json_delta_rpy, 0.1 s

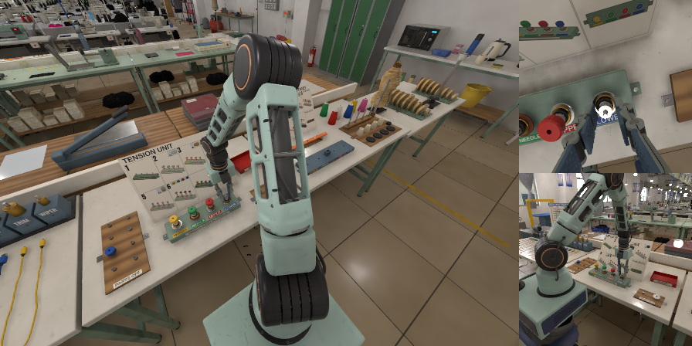R 484 -67 82, 1 0 -100, -1 -100 0, 29. Base. Camera -13 90 726, 58 -39 -71, -56 -83 0

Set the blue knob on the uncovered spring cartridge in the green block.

{"arm": {"position": {"x": 0.0, "y": 0.0, "z": 10.0}, "grip": 0.25}}
